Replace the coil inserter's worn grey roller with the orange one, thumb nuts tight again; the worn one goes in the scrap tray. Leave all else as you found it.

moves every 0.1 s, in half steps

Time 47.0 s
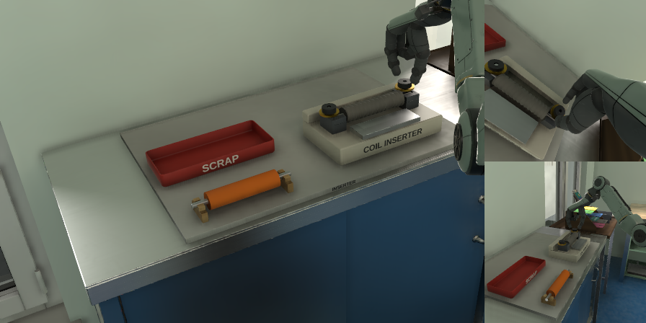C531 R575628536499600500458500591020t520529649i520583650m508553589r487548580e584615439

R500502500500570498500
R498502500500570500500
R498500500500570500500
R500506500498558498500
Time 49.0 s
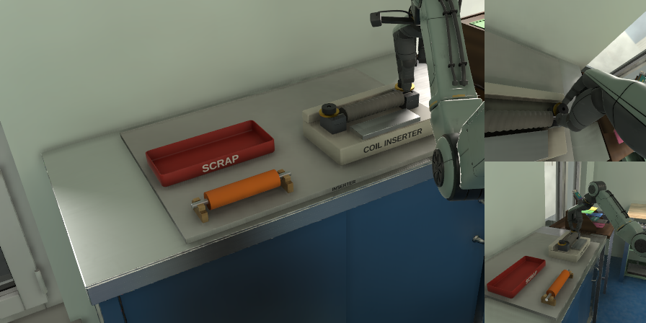C531 R575632536500600500506500600012t520535648i520578650m508553586r487549577e575622434

R500498500500444500500m500500496r500500496
R500498498500432500500i503484496m500500496
R500498500500430500500r500500497
R500496500500432500500m500500496r500501497
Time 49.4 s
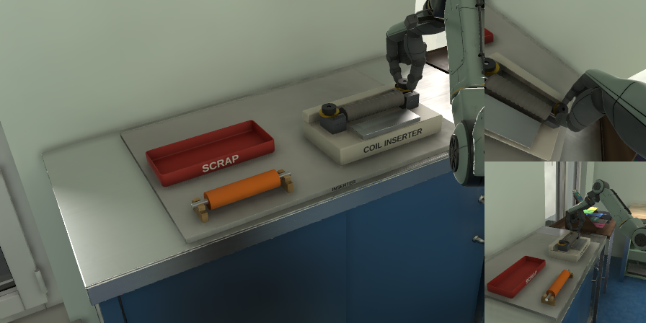C531 R575632536501600500456500590012t520534648i521578650m508553582r487549573e581618437

R500496498500432502500
R502498500498430502500m500500496r500501497
R502498500498430500500
R502496500500432500500m500501497r500501497
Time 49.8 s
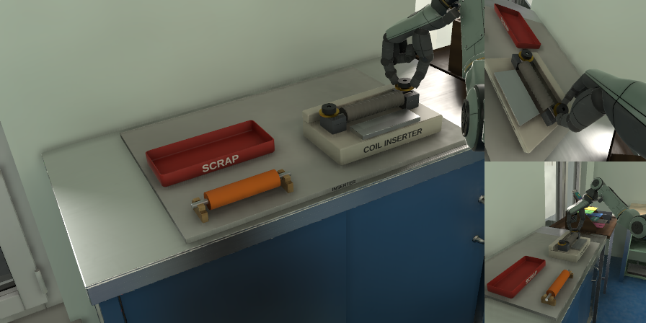C531 R575631536501600500416500555012t519535648i522578650m508553578r487550570e587609445

R500496500500438502500
R500498498500462502500
Rt503514497m500500499r499501499
hold
